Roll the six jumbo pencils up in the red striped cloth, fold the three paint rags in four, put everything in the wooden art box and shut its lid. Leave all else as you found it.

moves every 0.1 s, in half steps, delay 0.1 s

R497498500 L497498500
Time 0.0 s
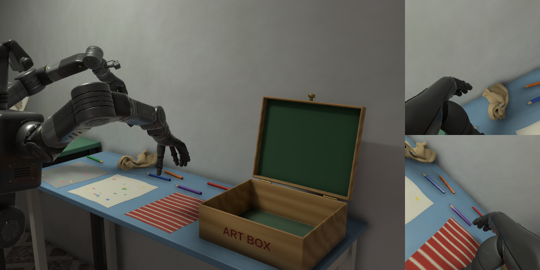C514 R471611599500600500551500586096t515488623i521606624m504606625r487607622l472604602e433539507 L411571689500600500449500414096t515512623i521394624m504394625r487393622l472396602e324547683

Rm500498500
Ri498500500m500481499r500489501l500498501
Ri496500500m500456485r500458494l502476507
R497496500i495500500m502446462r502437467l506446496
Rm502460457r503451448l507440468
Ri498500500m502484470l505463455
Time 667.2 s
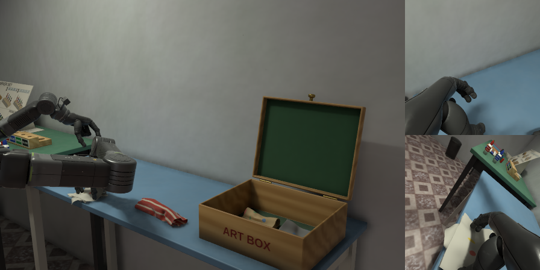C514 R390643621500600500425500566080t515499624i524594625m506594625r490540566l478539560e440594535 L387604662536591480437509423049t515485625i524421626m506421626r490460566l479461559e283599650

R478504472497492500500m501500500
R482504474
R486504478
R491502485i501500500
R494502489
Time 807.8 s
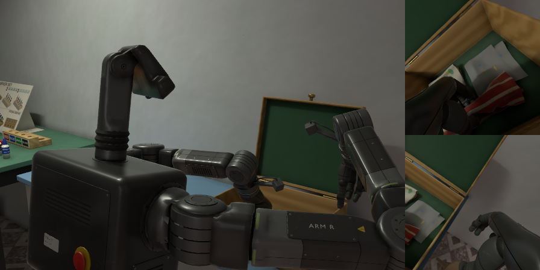C514 R588597493487599499564509577059t515510624i524584625m506584625r490541566l479539559e580578402 L539636526488598485440481423012t515467624i521439625m504440625r487435621l472442609e459589552

hold
hold
hold
hold
hold
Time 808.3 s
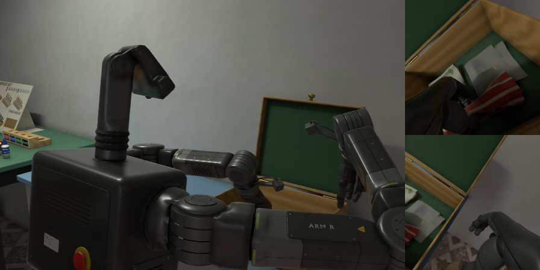C514 R588597493487599499564509577059t515510624i524584625m506584625r490541566l479539559e580578402 L539636526488598485440481423012t515467624i521439625m504440625r487435621l472442609e459589552

hold
hold
hold
hold
hold
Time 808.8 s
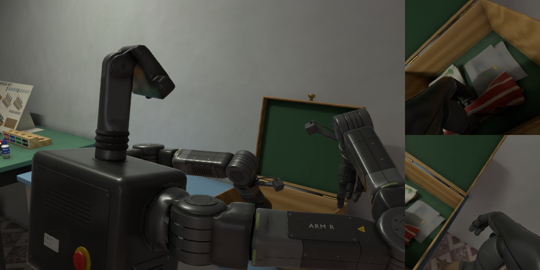C514 R588597493487599499564509577059t515510624i524584625m506584625r490541566l479539559e580578402 L539636526488598485440481423012t515467624i521439625m504440625r487435621l472442609e459589552

hold
hold
hold
hold
hold
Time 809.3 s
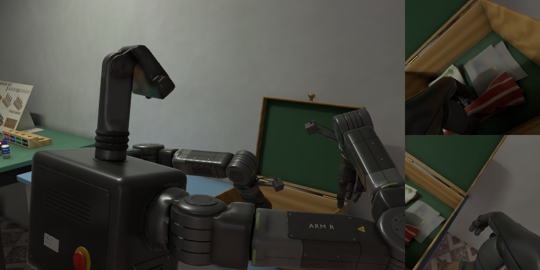C514 R588597493487599499564509577059t515510624i524584625m506584625r490541566l479539559e580578402 L539636526488598485440481423012t515466624i521439625m504440625r487435621l472442609e459589552

hold
hold
hold
hold
hold
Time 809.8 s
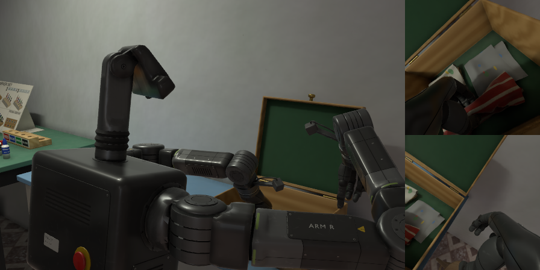C514 R588597493487599499564509577059t515510624i524584625m506584625r490541566l479539559e580578402 L539636526488598485440481423012t515466624i521439625m504440625r487435621l472442609e459589552

hold
hold
hold
hold
hold
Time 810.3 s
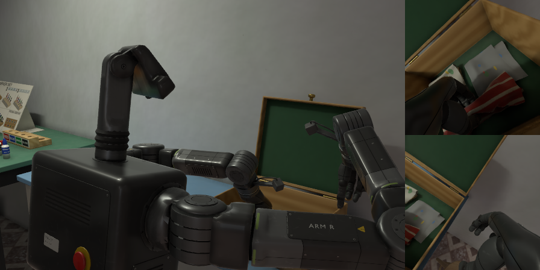C514 R588597493487599499564509577059t515510624i524584625m506584625r490541566l479539559e580578402 L539636526488598485440481423012t515466624i521439625m504440625r487435621l472442609e459589552

hold
hold
hold
hold
hold
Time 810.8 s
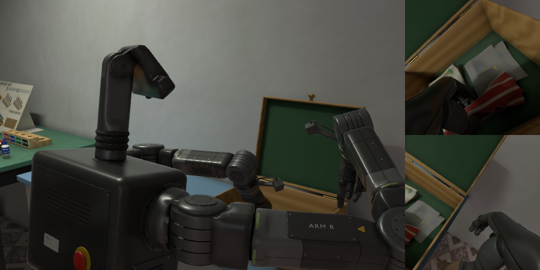C514 R588597493487599499564509577059t515510624i524584625m506584625r490541566l479539559e580578402 L539636526488598485440481423012t515467624i521439625m504440625r487435621l472442609e459589552

hold
hold
hold
hold
hold
L498498501
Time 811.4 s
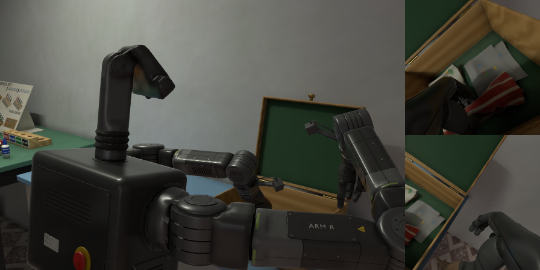C514 R588597493487599499564509577059t515510624i524584625m506584625r490541566l479539559e580578402 L539636526488598485440481423012t515466624i521439625m504440625r487435621l472442609e459589552

Lt500497499i500502499m501500500l500497500
L498498501t500504500i500497500m500495500r500498501l500492500
L498498501m500496500r500500501l500492500
L500496503t500510501i500491501m500492501r500495500l500489500
L500496503t500504501i500496501m500497501r500499500l500495500
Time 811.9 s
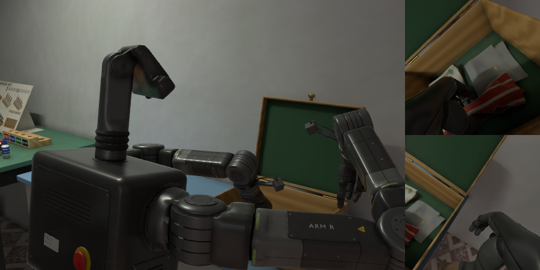C514 R588597493487599499564509577059t515510624i524584625m506584625r490541566l479539559e580578402 L539637526488598485440481423022t515471624i521434625m504434625r487433622l472433609e459589552

L500494503t500507500i500493500m500493500r500494500l500492500
L500496503t500501500i500499500m500499500r500499500l500498500
L501494504t500506500i500494500m500494500r500494500l500494500
Lt500502500i500499500m500498500r500498500l500498500
L500492503t500507500i500494500m500493500r500493500l500493500
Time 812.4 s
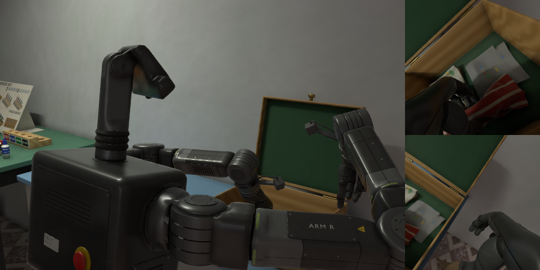C514 R588597493487599499564509577059t515510624i524584625m506584625r490541566l479539559e580578402 L540636527488598485440481423035t515478625i521428626m504428626r487427622l472425609e459588552

L500490503t500502500i500499500m500499500r500499500l500499500
L501486502t500506500i500494500m500494500r500494500l500494500
L501482502t500502500i500499500m500499500r500499500l501499500
L500476503t500505500i500495500m500495500r500495500l501496500
L501468504m500497500r500497500
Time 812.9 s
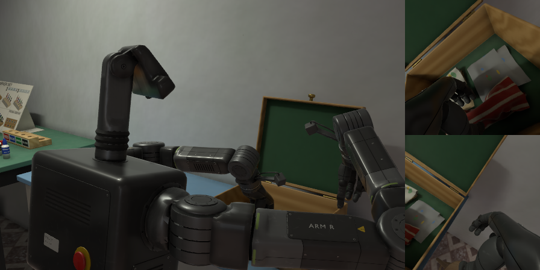C514 R588597493487599499564509577059t515510624i524584625m506584625r490541566l479539559e580578402 L540633528488598485440481423046t515484624i521423626m504422626r487422622l472420609e460587552

L501462504
L502454506e504470499
L502454506
L501456504
L498472501
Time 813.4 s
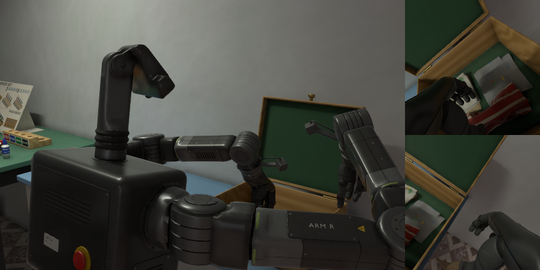C514 R588597493487599499564509577059t515510624i524584625m506584625r490541566l479539559e580578402 L541623529488598485440481423052t515487624i521420626m504419626r487419622l473418609e461581552

L498486501
hold
hold
hold
R498490501502500499500 L496486501502500499500
R500484503505500496500 L494474502503502498500
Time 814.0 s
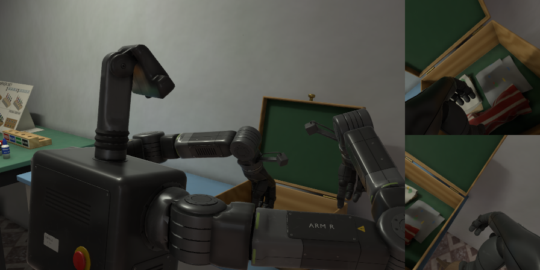C514 R588597493487599499564509577059t515510624i524584625m506584625r490541566l479539559e580578402 L541621529488598485440481423052t515487624i521420626m504419626r487419622l473418609e461580552

R501476504505500494500 L490458503
R501470504507500492500 L485450504502504496500
R501466507507500492500 L482448506504504495500
R501466507507502492500 L479452509505504496500
R501466507507502492500 L472460509505502496500
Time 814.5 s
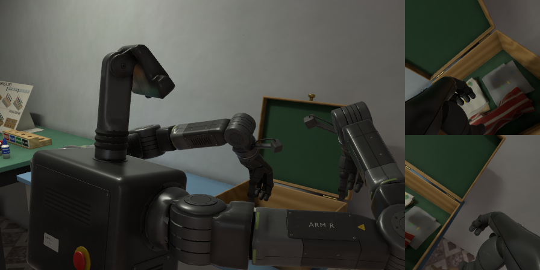C514 R589591494492600504564502577059t515510624i524584625m506584625r490541566l479539559e580577402 L539611531491599488437485424052t515487624i521420626m504419626r487419622l473418609e459576553

R502468506507500492500 L465466514504500495500
R502468509507500492500 L457476516501500494500e460490524
R500468510508500491500t500501500i500499500m500499500 L451484518501500494500
R499468511508500491500 L448488521
R496470511508500491500 L446492519502500496500
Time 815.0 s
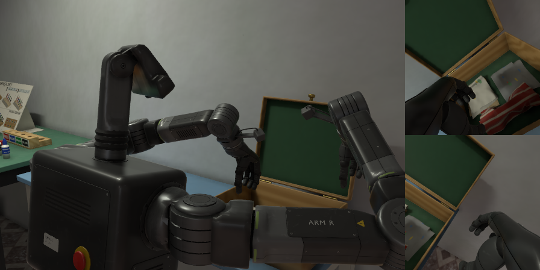C514 R591584497499599510564493576059t515510624i524584625m506584625r490541566l479539559e580575404 L530604534495599491436490424052t515487624i521420626m504419626r487419622l473418609e450572558

R495472514508500491500 L446492519502500496500
R495472516508500491500 L445492520501500494500
R495472516508500491500 L445490520
R494472518508502491500 L445492520500500497500
R494474518508502491500 L445490520502500496500
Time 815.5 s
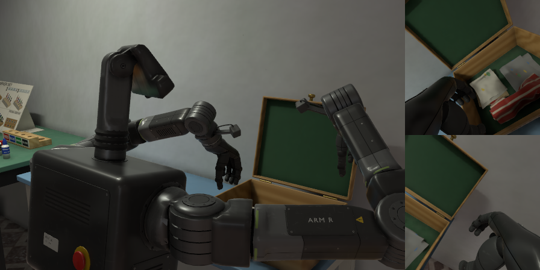C514 R590577501506598517563483575058t515510624i524583625m506583625r490541566l479539559e580574406 L517603539499600491436492424052t515487624i521420626m504419626r487419622l473418609e437574564

R492476519507500489500 L445492520501500494500e440502514
R492474519507500489500 L445492520501500494500e436498512
R490474520508500491500 L446494519502500496500
R493474521508500491500 L446494519502500496500
R493476521508500491500t500501500i500499500 L445498517
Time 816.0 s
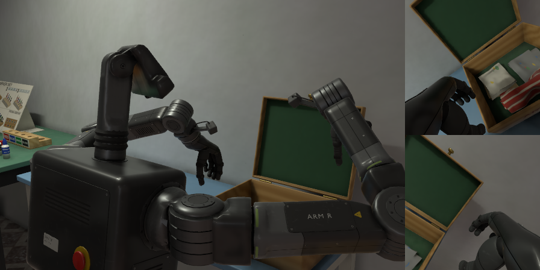C514 R589571506514596524562473574058t515510624i524583625m506583625r490541566l479539559e580573410 L504601544503600493436497423052t515487624i521420626m504419626r487419622l473418609e421574567

R493476521508502491500e499486516 L444500519500500497500
R492474519508502491500e500488513 L444500519
R492474519508500491500 L442502517500500497500
R492474519507500489500 L444502516
R494476518507500489500 L447502516499500498500
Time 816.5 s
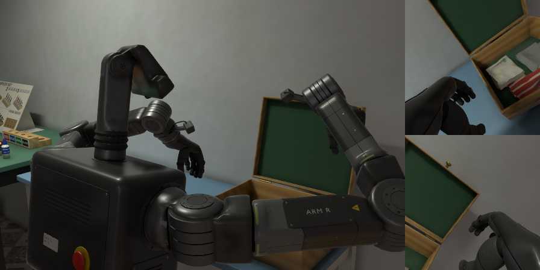C514 R588565512522593530560462571057t515511624i524582625m506583625r490541566l479539559e580570414 L489602549506600494436499423052t515487624i521420626m504419626r487419622l473418609e401577566

R494474518508500491500m500499500 L445502517499500498500
R495476519508500491500 L444502516500500497500
R495474519508502491500 L445504515
R494478518508502491500 L451502512500500497500
R494480515507500492500 L457502513
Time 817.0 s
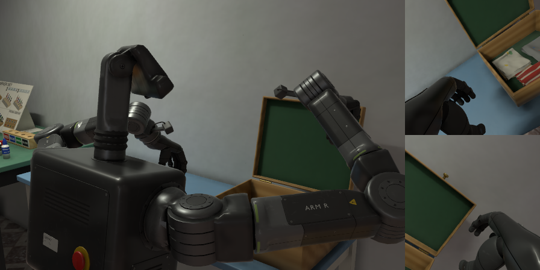C514 R587559517530588536557453567056t515511624i524582625m506582625r490541566l479539559e580569419 L476603553508599494436500423052t515487624i521420626m504419626r487419622l473418609e384578562

R496486508504500495500 L467500510
R496488505503500498500 L476500506
R500494503503500498500
R500496500502500499500
L499498498
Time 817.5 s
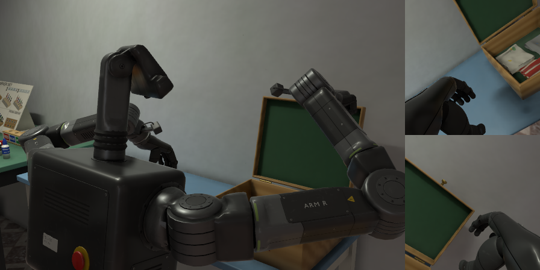C514 R587557519532586539555449566056t515511624i524582625m506582625r490541566l479539559e580569420 L470603555508599493436500424052t515487624i521420626m504419626r487419622l473418609e377578559

hold
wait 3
L502498499
hold
L500498497
hold
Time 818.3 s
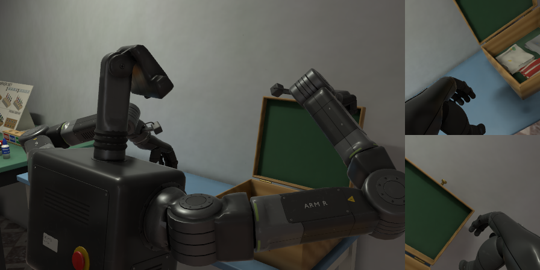C514 R587557519532586539555450566056t515511624i524582625m506582625r490541566l479539559e580569420 L471603555508599493436500423052t515487624i521420626m504419626r487419622l473418609e377578559

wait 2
R498496504
R496494511502500499500
R493490521
R494488528503500498500
R493486531503500498500
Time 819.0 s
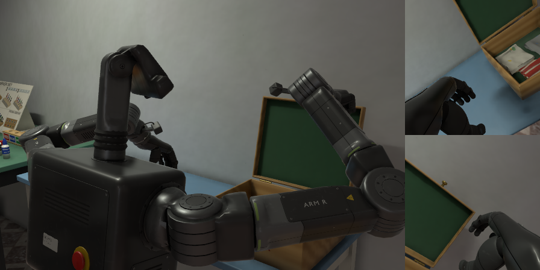C514 R587556522533586539555449566056t515511624i524582625m506582625r490541566l479539559e579568424 L471603555508599493436500423052t515487624i521420626m504419626r487419622l473418609e377578559

R493486531503500498500
R492486529503500498500
R492486529503500498500
R494488528503500498500
R495486529503500498500
